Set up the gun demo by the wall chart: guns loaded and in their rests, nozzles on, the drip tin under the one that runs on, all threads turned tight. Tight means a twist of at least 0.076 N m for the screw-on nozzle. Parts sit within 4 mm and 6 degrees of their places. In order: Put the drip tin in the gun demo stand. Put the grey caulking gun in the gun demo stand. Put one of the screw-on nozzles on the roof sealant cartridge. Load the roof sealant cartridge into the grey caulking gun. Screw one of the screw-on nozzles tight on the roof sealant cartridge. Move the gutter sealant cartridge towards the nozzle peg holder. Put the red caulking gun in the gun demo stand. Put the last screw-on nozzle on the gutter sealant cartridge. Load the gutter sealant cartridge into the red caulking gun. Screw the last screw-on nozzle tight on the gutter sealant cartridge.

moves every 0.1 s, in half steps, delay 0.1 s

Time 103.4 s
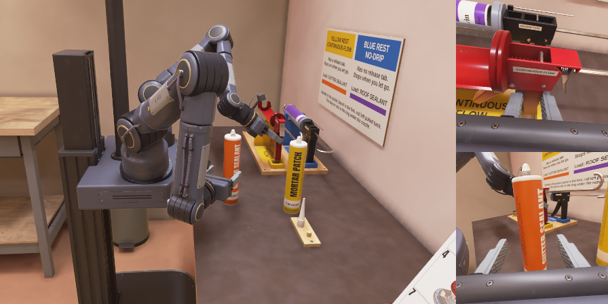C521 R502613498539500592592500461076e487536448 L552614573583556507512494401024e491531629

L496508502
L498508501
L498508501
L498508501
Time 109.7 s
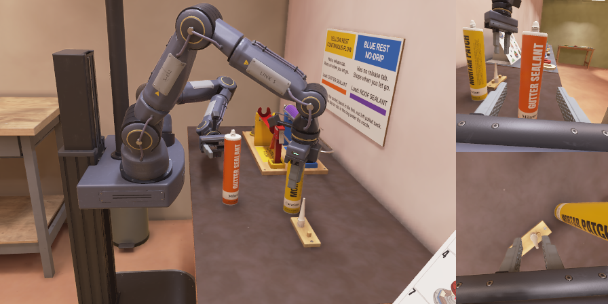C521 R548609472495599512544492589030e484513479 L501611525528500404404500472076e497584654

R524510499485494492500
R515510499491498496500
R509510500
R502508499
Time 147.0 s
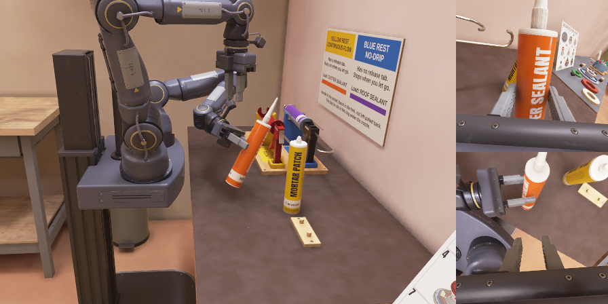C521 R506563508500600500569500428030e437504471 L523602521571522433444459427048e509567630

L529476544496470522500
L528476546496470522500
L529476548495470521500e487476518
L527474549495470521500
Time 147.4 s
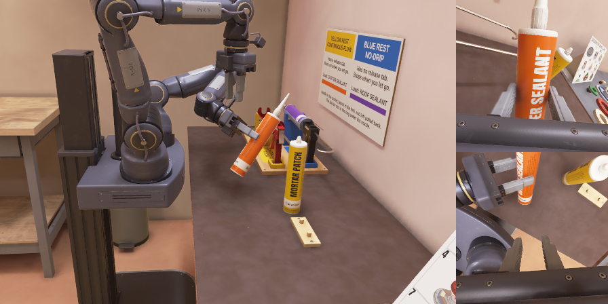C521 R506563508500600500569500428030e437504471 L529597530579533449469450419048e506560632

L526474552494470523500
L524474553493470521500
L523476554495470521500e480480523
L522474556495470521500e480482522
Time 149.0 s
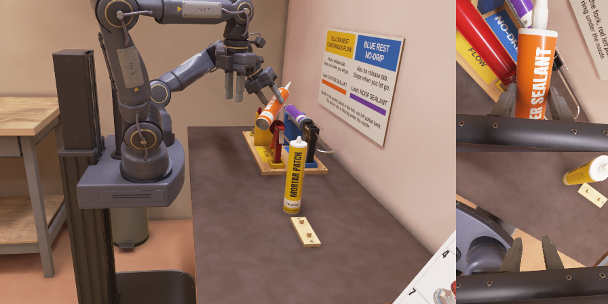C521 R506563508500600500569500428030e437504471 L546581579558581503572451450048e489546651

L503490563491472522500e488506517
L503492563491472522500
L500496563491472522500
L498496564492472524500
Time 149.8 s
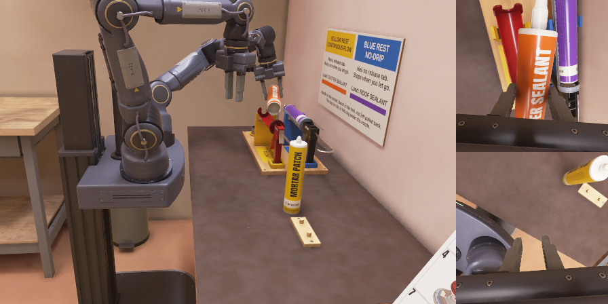C521 R506563508500600500569500428030e437504471 L546582606523597507597478491048e482546657

L491518545491476522500e489494505
L492522533492480520500e498506505
L492522524495484516500e500508504
L492520515495488512500e501504502
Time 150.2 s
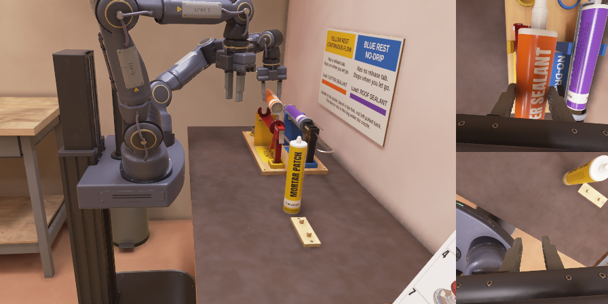C521 R506562508500600500569500428030e437504471 L545587615506600502599494509048e480545659

L495514507496492509500e499498498
L496508502496494506500e500494496
L497502499e500494496
hold
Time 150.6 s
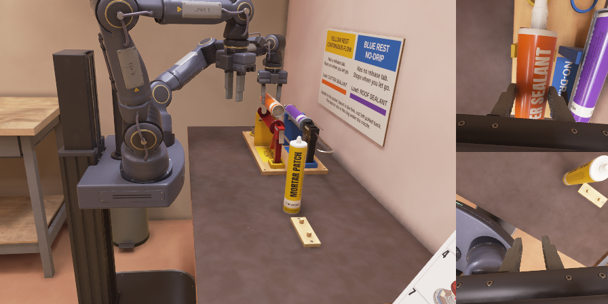C521 R506563508500600500569500428030e437504471 L544590617500600499599500515048e480545659

L497496499
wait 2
L497500499
L496504497
L496506497500502500500
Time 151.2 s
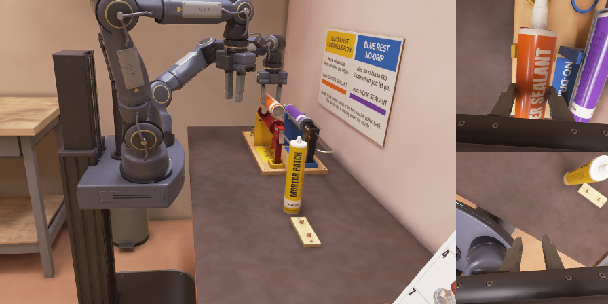C521 R506562508500600500569500428030e437504471 L544591617500600500599500514048e479545659

L497506495
L498508496
L497508499
L497506499
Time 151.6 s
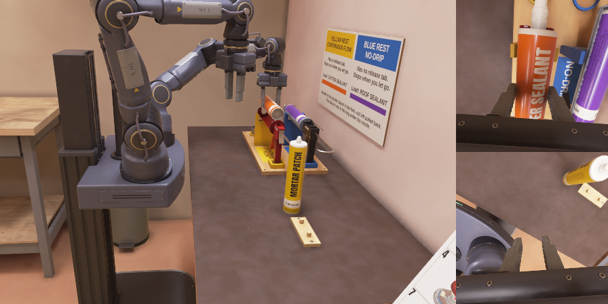C521 R506563508500600500569500428030e437504471 L544593616500600500599500514048e480546660

L497506499
L497506499
L497508499
L497506499
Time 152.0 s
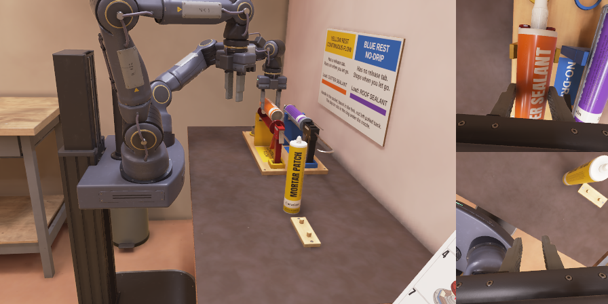C521 R506563508500600500569500428030e437504471 L544595616500600499599500514048e480547660

L497506499
L498506501
L498506501
L497506499
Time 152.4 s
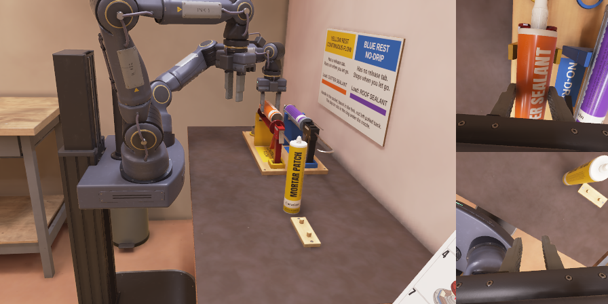C521 R506563508500600500569500428030e437504471 L544598616500600500599500514048e480547660

L497506499
L497508499
L497508499
L497506499
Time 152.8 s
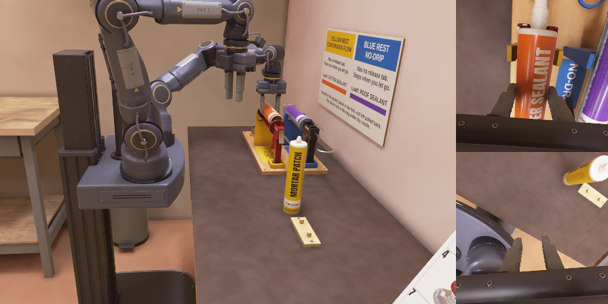C521 R506562508500600500569500428030e437504471 L544600616500600500599500514048e480548661

L498506501
L498506501
L498506501
L497506499
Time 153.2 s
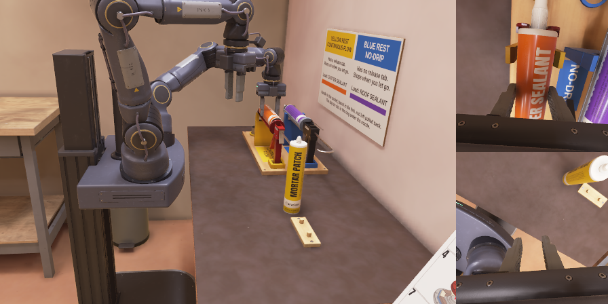C521 R506563508500600500569500428030e437504471 L544603617500600500599500514048e480549661

L497506499
L497506499
L498506501
hold
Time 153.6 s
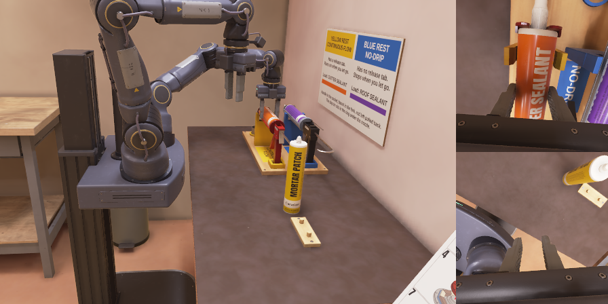C521 R506563508500600500569500428030e437504471 L544605617500600499599500514048e480550662

L497496499
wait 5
R497498499500500500540 L497498499500500500512
R497498499500500500540
R497500499500500500540
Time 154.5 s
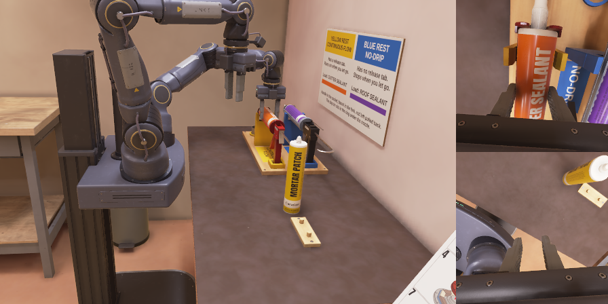C521 R506562508500600500569500428030e437504471 L544605617500600500599500513048e480550662

R497500499500500500540
R497500499500500500540
R497498499500500500540
R499498498500500500530
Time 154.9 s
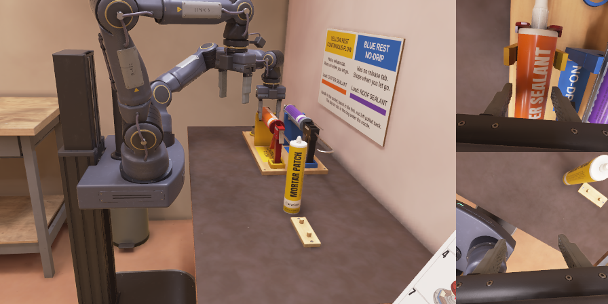C521 R506563508500600500569500428087e437504471 L544605617500600500599500513060e480550662

hold
R498500501
hold
hold
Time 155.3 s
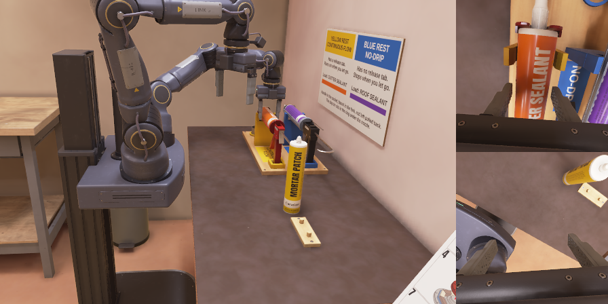C521 R506563508500600500569500428110e437504471 L544605617500600500599500513060e480550662

L498488501
L497476499
L499460498
L499448498502500499540
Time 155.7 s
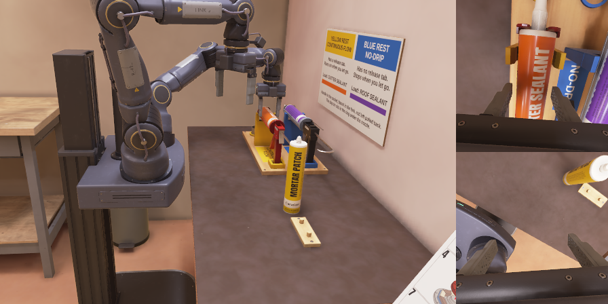C521 R506563508500600500569500428110e437504471 L544602617500600500599500513060e480549661

L496442500505502502540
L490438503508502503540
L485432501505502502540
L479426499504500500529e480450479
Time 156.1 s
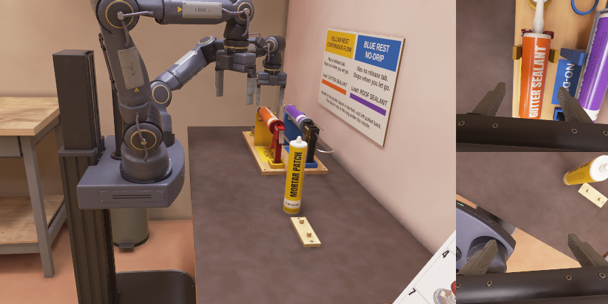C521 R506563508500600500569500428110e437504471 L543589617499600503599501513088e479543658

R497498499 L479430497500500500500e474448480
L479438495497500499500e470450480
L484452495495498498500e478464487
L488458495495498498500e485478492
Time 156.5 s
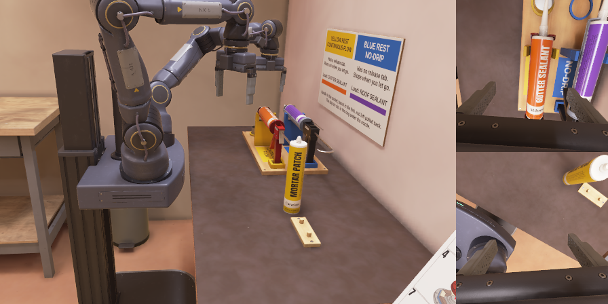C521 R506562508500600500569500428110e437504471 L539576616500600503599500513110e474533654

L492472497
L495480498497500499500
hold
hold
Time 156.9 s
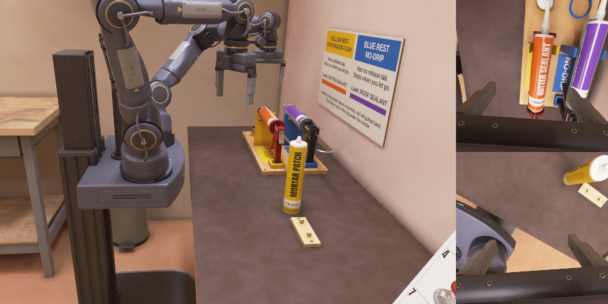C521 R506562508500600500569500428110e437504471 L538570616500600500599500513110e472530653

hold
hold
hold
hold
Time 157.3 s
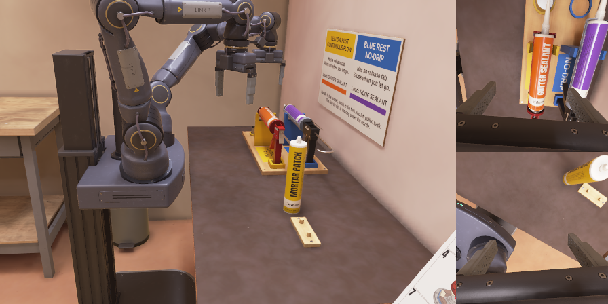C521 R506562508500600500569500428110e437504471 L538570616500600500599500513110e472530653

hold
hold
hold
hold
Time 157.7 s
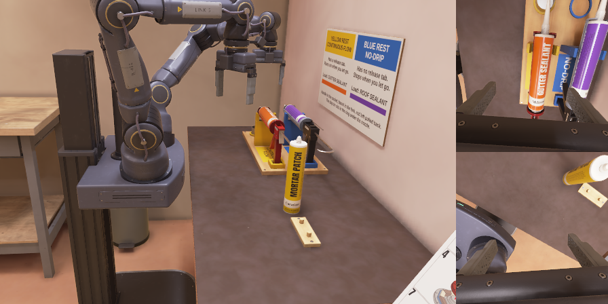C521 R506562508500600500569500428110e437504471 L538570616500600500599500513110e472530653

done
